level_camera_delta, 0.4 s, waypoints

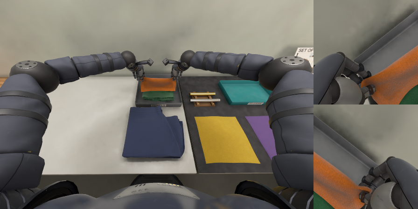R 114 445 571, -5 100 -1, -8 1 100, 0, tips 14 43 122, 22 59 126, 3 58 125, -13 51 122, -27 54 109. L -101 445 568, 5 100 -1, -7 0 -100, 0, tips 22 -44 123, 25 -61 127, 4 -53 125, -12 -48 122, -28 -50 109. Base. Head 0 52. Camera 568, 0 78 62, 100 0 0

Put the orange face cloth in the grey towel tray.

R501509509499500500499t505529484i498480491m501490495r500500500l500500500 L501509509499500500500t499470483i494526489m501509495r500500500l500500500 B500500500
